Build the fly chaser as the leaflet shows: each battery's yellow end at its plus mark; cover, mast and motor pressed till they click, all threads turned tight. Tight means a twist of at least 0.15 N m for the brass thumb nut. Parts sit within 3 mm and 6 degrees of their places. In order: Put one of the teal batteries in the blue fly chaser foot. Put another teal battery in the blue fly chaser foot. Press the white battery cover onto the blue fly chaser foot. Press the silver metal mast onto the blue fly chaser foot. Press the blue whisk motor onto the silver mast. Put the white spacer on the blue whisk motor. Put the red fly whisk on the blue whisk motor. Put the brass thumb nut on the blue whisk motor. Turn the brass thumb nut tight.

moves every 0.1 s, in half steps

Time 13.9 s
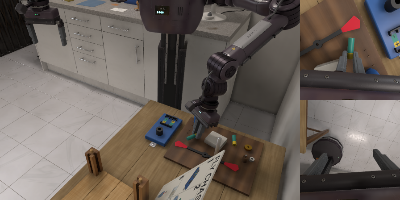C537 R404591464500600500402500519110e413508538 L543663410482598491454499589013e613558450

L493524496499484502500
L500510500
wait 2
L502500501500500500500
L502500501500500500513
hold
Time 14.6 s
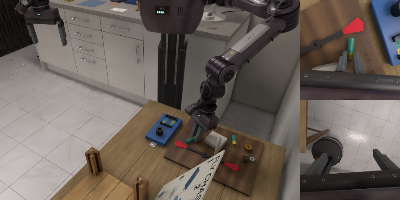C537 R404591464500600500402500519110e413508538 L543666410482598490451500587013e612560450

hold
hold
hold
hold
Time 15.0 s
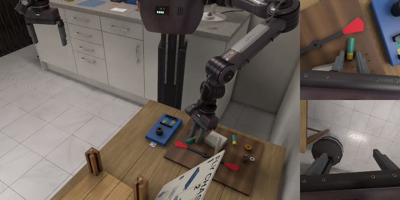C537 R404591464500600500402500519110e413508538 L543666409482598490451500587026e612561449

L498498499503500495500
L493500496507500486500
L486500493511500478500
L483500494514500476500
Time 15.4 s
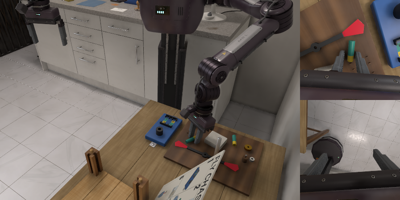C537 R405591464500600500402500519110e413508538 L541666408491599495451500587026e602560446

L488498496512500481500
L496498500
hold
L505498503
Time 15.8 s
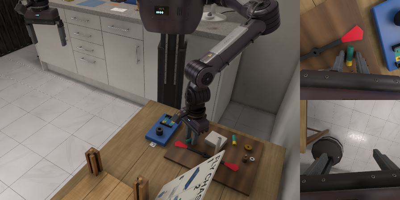C537 R404591464500600500402500519110e413508538 L539666408500600500451500587026e594560444

hold
hold
hold
L499500502
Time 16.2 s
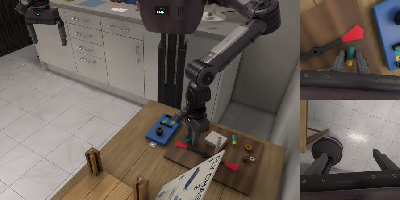C537 R404591464500600500402500519110e413508538 L539666408500600500451500587026e594560444

hold
hold
hold
hold
L502498501500500500474
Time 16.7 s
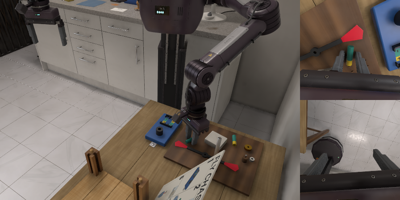C537 R404591464500600500402500519110e413508538 L539666408500600500451500587026e593560444

hold
hold
L503500504
hold
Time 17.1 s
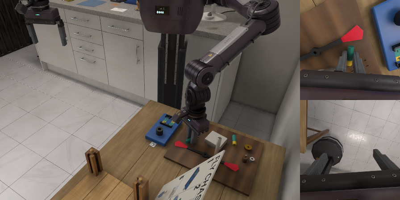C537 R404591464500600500402500519110e413508538 L539666408500600500451500587013e593560444

hold
L501494503500498500500
L498470508500494500500
L488446519500488500500
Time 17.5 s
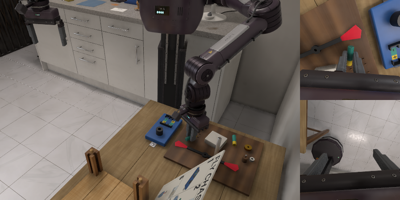C537 R404591464500600500402500519110e413508538 L538662409500600500448500585013e594559444

L469448545500472500500
L451464572500456500500
L441478583501450498500
L443488579501450498500
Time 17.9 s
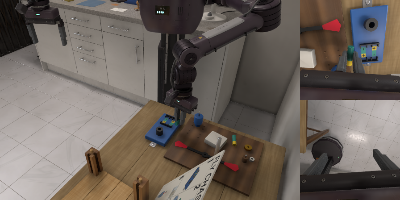C537 R404591464500600500402500519110e413508538 L527655424500600500424500564013e593558444

L460504558500462500500
L479516534500478500500
L493514514
hold
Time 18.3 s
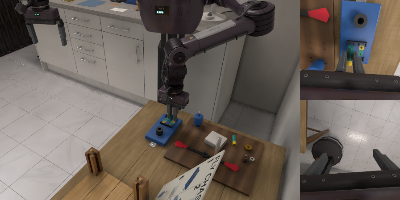C537 R404591464500600500402500519110e413507538 L522657430500600500415500553013e589561444

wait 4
L504498502
hold
L504498502
hold
hold
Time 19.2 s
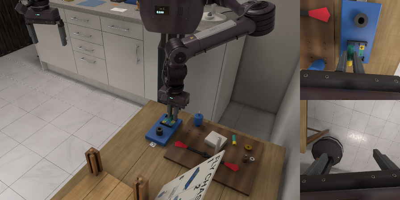C537 R404591464500600500402500519110e413508538 L523657430500600500415500553013e590561444

L502510501499498502500
L502520501
L502522501500498500500
L500516500
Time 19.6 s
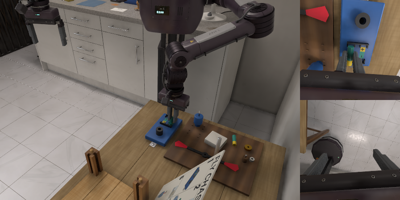C537 R404591464500600500402500519110e413508538 L523661430500600500414500552013e589563444

L501514503
L503514504
hold
hold
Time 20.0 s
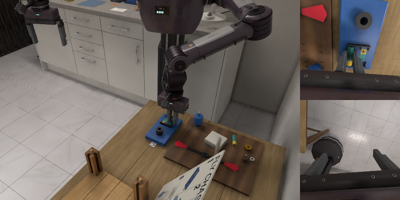C537 R404591464500600500402500519110e413508538 L522664430500600500414500552013e589565444

L502498501
hold
L502498501500500500513
hold
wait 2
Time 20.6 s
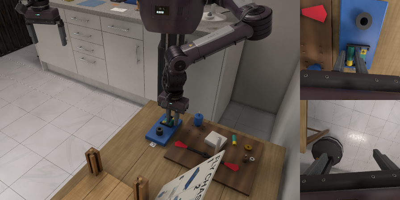C537 R404591464500600500402500519110e413508538 L522663430500600500414500552026e589565444

L501496503
L501472503e501480498
L507448499
L535436488500496500500
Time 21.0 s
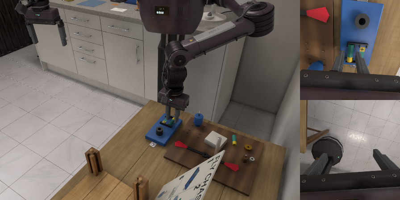C537 R404591464500600500402500519110e413508538 L523658430500600500414500552026e590561443

Re502498492 L567436477500490500500e556446509
L593458465500486500500e566450515
L608482457500486500500
L613494455502486501500
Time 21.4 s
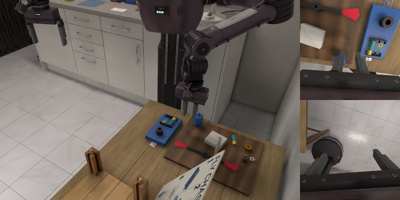C537 R404591464500600500402500519110e413507538 L541649422500600500410500544026e605552447

L612494457500484500500
L611492456500484500500
L611496456500484500500
L610510458500484500500
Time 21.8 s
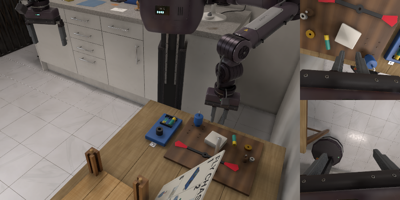C537 R404591464500600500402500519110e413507538 L565648412499600500405499532026e621552454

L599524462500486500500
L562536477e506512505
L529538492499496497500e496512496
L507522499e492510494
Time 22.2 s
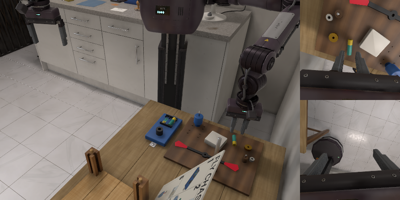C537 R405591464500600500402500519110e413508538 L580655406500600501403500526026e625554457

L501506503e496500496
Le497498496
L501498503
L502498501500500500496
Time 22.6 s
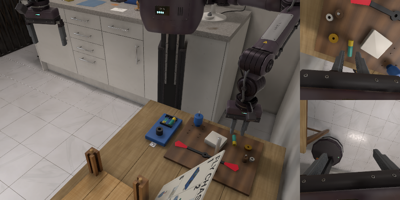C537 R404591464500600500402500519110e413508538 L580656406500600500403500525026e624554457

hold
L499504502
L499524502
L501544503
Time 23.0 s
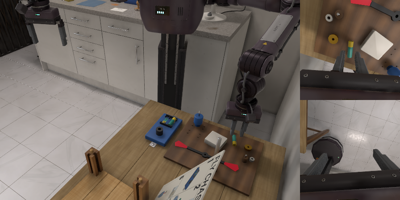C537 R404591464500600500402500519110e413508538 L580658406500600500403500525022e624556456

L501546503
L501536503
L502520501
hold
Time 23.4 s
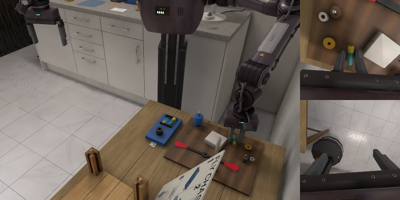C537 R404591464500600500402500519110e413508538 L580666406500600500403500525022e622559455

hold
hold
hold
L501498503499500502478
hold
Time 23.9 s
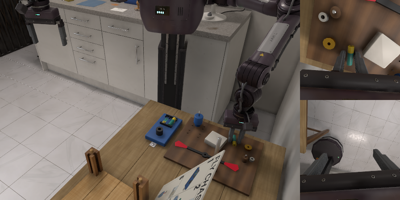C537 R404591464500600500402500519110e413508538 L580666406500600500403500525022e622559455

hold
hold
hold
hold
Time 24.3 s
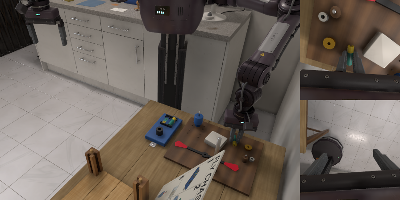C537 R404591464500600500402500519110e413508538 L580666406500600500403500525013e623559455

L502494501
L501462503
L495428502
L464422505500504500500
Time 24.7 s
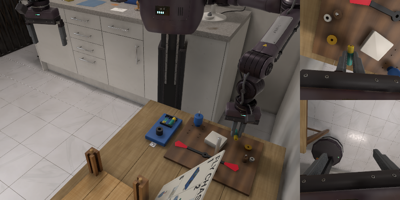C537 R405591464500600500402500519110e413508538 L579656406499600499403499526013e624556457

L429434508501508498500
L403460508501512498500e440482464
L390484511500514500500e424490460
L388496519500514500500
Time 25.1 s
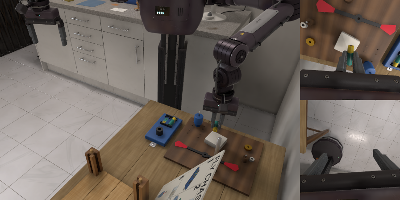C537 R404591464500600500402500519110e413508538 L557649408500600500406500535013e614552451

L389496530500512500500
L396496544499512502500
L401498556501514503500
L407498566502514501500e430488483
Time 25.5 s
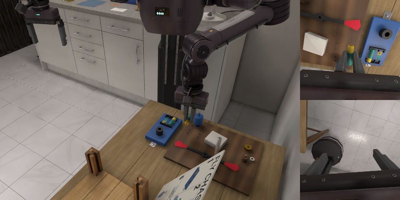C537 R404591464500600500402500519110e414508538 L534649418500600500410500544013e599553445

L414500571500514500500e433482487
L421512575499512502500e433502491
L432530571500512500500
L457536546
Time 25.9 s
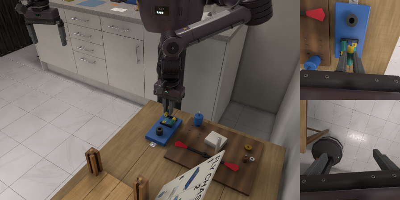C537 R404591464500600500402500519110e413508538 L517653434500600500415500552013e585553443

L484538519
L499524506501500503500
hold
hold
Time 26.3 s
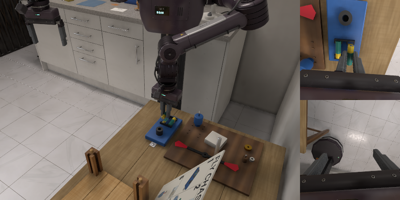C537 R404591464500600500402500519110e413508538 L516657435500600500415499552013e582556443

hold
hold
hold
L502510501
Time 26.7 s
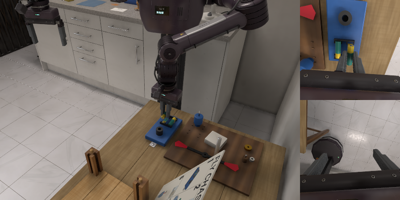C537 R404591464500600500402500519110e413508538 L516657435500600500415499552013e582556443

L502520501500502500500
L504520502
L504516502
L501516503
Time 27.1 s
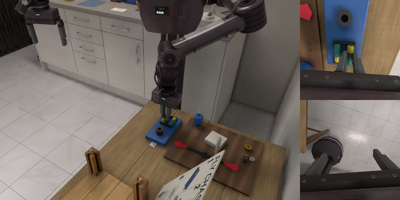C537 R404591464500600500402500519110e413508538 L516662435500600500415500553013e582558443

L501514503
L502508501
hold
hold
L504498502498500499510
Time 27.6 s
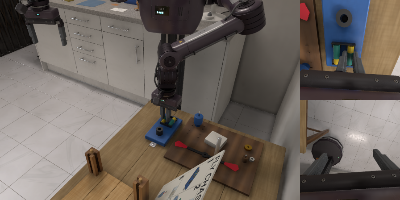C537 R404591464500600500402500519110e413508538 L516664435500600500415500553013e581560443

hold
hold
hold
hold
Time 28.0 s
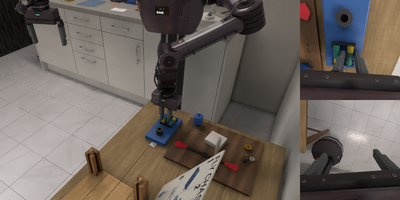C537 R404591464500600500402500519110e413508538 L516663435500600500415500553023e581560443

hold
L501496503
L501486503
L502474501
L502470501
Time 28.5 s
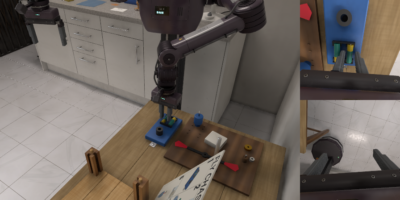C537 R404591464500600500402500519110e413508538 L516661435500600500415500553023e581558443

L502472501
L504484502
hold
hold
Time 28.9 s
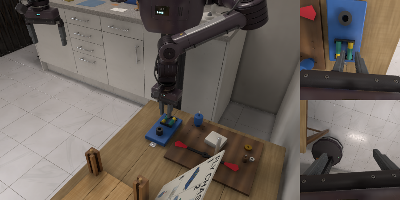C537 R404591464500600500402500519110e413508538 L516657435500600500415500553023e582556443

L513484495502500501540
L529470486502502501540
L557470466499506502540
L583480454500510500540
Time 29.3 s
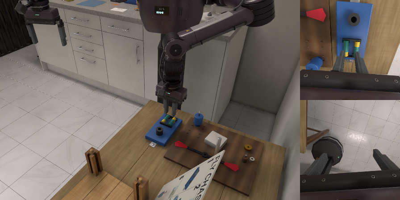C537 R404591464500600500402500519110e413508538 L522652430500600500416500555027e589553443

L594488446500512500540
L594490444500512500540e562478515
L594492446500510500527
L594490446500510500500
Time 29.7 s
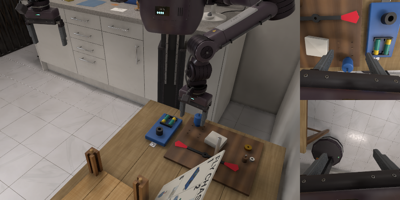C537 R404591464500600500402500519110e413508538 L543650418500600500421500562083e603549447

L594494446500510500500
L588502448498510499500
L565514463
L537520480500504500500
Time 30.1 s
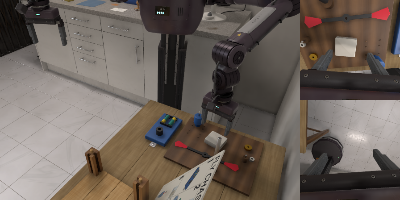C537 R404591464500600500402500519110e413508538 L560651407500600500426500567083e612548450

L514516494
hold
hold
hold
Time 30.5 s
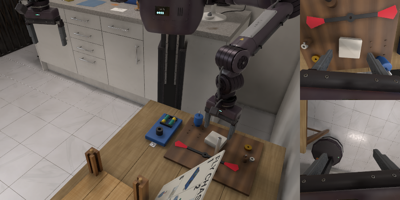C537 R404591464500600500402500519110e413508538 L562653406500600500426500568083e612549450

hold
hold
L502520501
L504540502
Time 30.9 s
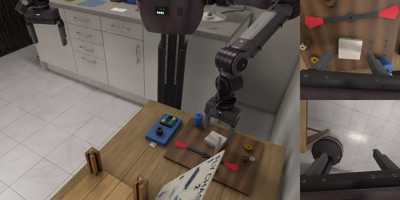C537 R404591464500600500402500519110e413508538 L562656406500600500426500568083e611550450

L503542504
L502536501
L502532501
L501526503
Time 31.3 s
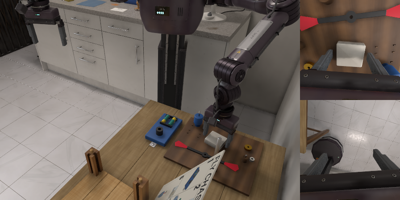C537 R404591464500600500402500519110e413508538 L562664406500600500426500568083e610555448

L501514503
hold
L502498501
hold
L502498501500500500460
L502498501500500500460
L501498503500500500460
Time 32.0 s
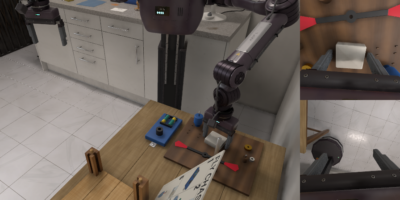C537 R404591464500600500402500519110e413508538 L562666406500600500426500568083e609556448

hold
hold
L502500501500500500460
L502500501500500500490
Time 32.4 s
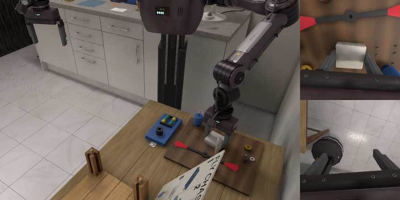C537 R404591464500600500402500519110e413508538 L562666406500600500426500568064e609556448

L501500503500500500490
L499494502500502500490
L487468503500510500500
L469442505500522500500e487460496
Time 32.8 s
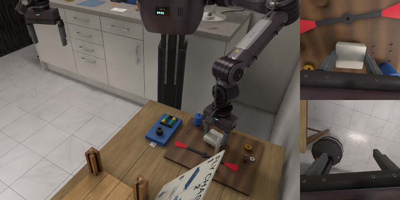C537 R404591464500600500402500519110e413508538 L560661406500600500430500572064e609555448

L433444509500548500500
L402462514500572500500
L391472527500580500500
L399476537500580500500
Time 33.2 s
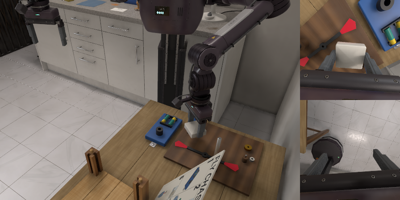C537 R404591464500600500402500519110e413508538 L539653410500600500477500597064e596547445

L414476558499582502500
L427478576499582502500
L437490587500580500500
L446506587502574501500
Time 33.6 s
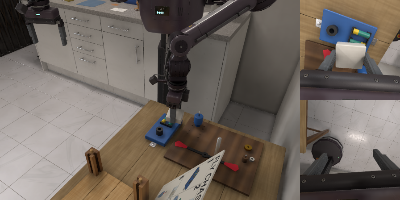C537 R404591464500600500402500519110e413508538 L523650427500600500538500592064e585542444

L465526558502548501500
L485536526500520500500
L498524508
L503508504
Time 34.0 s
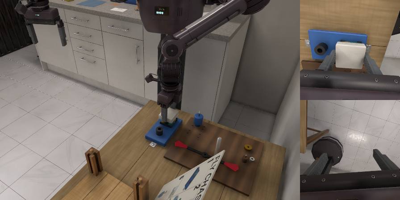C537 R404591464500600500402500519110e413508538 L519656432500600500552500585064e580544444

hold
hold
L501512503500502500500
L502526501
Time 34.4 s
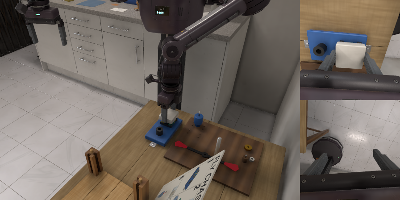C537 R404591464500600500402500519110e413508538 L519658433500600500553500585064e579545444

L504528502
L504522500
L504512502
hold
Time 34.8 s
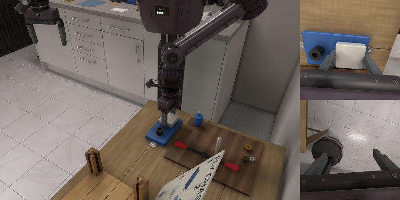C537 R404591464500600500402500519110e413508538 L519662433500600500553500585064e578548443

hold
hold
L502506501
L502514501
L502516501e489510499
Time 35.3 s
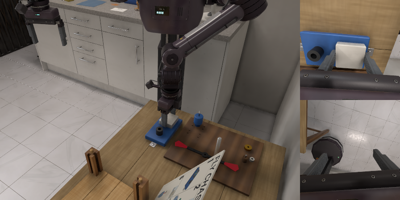C537 R404591464500600500402500519110e413508538 L519663433500600500553500585064e578549443

L502518501e487508500
hold
L502516501
L502504501
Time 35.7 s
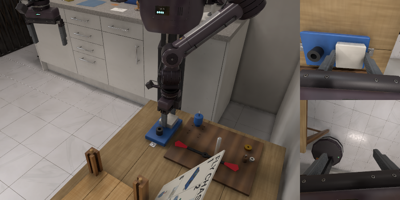C537 R404591464500600500402500519110e413508538 L519663433500600500553500585064e577548443

L502492501
L502490501
hold
hold
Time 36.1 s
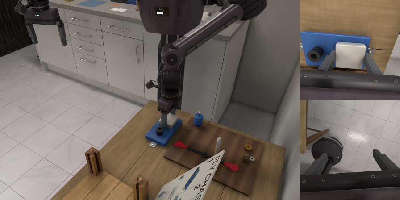C537 R404591464500600500402500519110e413508538 L519663433500600500553500585064e577548443

L502490501
L502490501500500500512
hold
hold
hold
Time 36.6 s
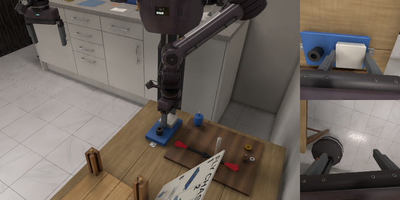C537 R404591464500600500402500519110e413508539 L519662432500600500553500585072e577548443

hold
hold
L503496504
L504472502
